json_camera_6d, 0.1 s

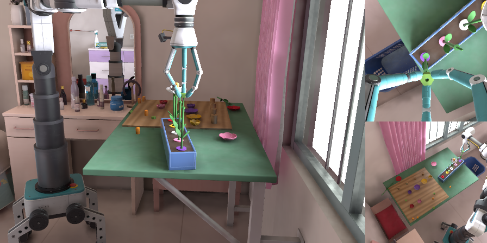R 2 -89 1092, -1 96 28, 89 -12 44, 16, tips 0 -13 199, 13 8 199, -13 8 199. Base. Camera 1253, 2 -96 -28
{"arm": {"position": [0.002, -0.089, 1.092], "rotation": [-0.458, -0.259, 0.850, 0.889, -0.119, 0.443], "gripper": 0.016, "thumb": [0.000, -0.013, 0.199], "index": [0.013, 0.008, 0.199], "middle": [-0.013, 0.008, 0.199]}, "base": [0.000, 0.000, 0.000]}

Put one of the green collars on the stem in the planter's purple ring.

{"arm": {"position": [0.001, -0.081, 1.094], "rotation": [-0.458, -0.259, 0.850, 0.889, -0.119, 0.443], "gripper": 0.001, "thumb": [0.000, -0.004, 0.196], "index": [-0.002, 0.000, 0.193], "middle": [0.000, 0.001, 0.194]}, "base": [0.000, 0.000, 0.000]}
